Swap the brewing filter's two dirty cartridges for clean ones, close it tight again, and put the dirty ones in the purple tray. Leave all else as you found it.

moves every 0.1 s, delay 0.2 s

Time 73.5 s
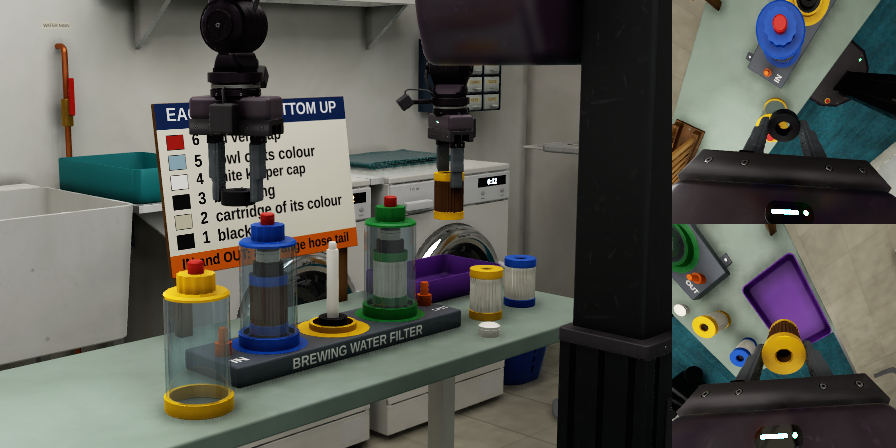C509 R555564721500600499473501596054e602459676 L470546574500600500594500466042e441452510

R502522501
R500510499
R500503498
hold
hold
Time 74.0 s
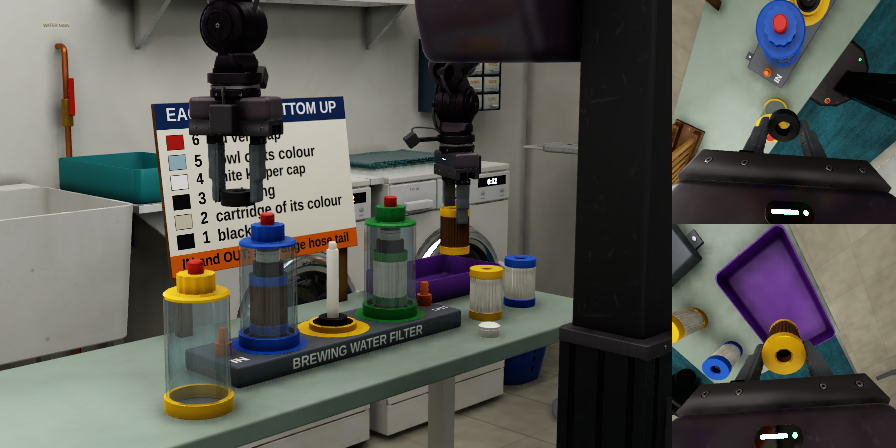C509 R557578725500600500473500596054e598467676 L470546574500600500594500466042e441452510

R500506498
R500514498
R500522498
R500526499
R501524499
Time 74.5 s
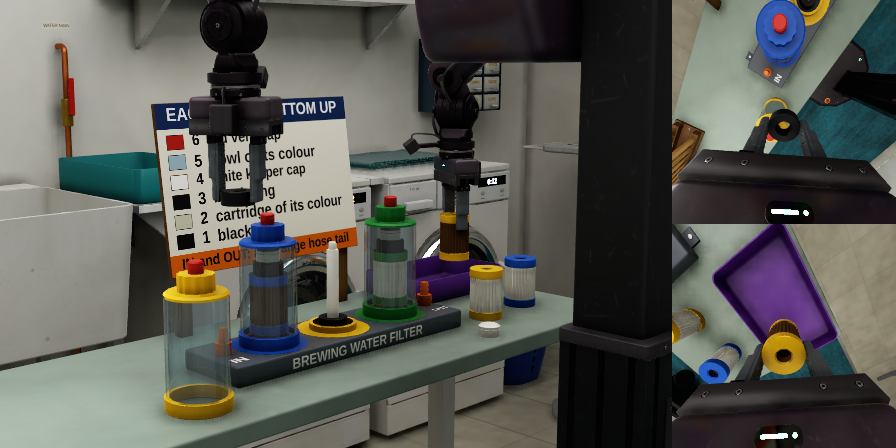C509 R557582724500600500473500596054e595471675 L470546574500600500594500466042e441452510

R500517498
R500511498
R501507498
R501503498
hold
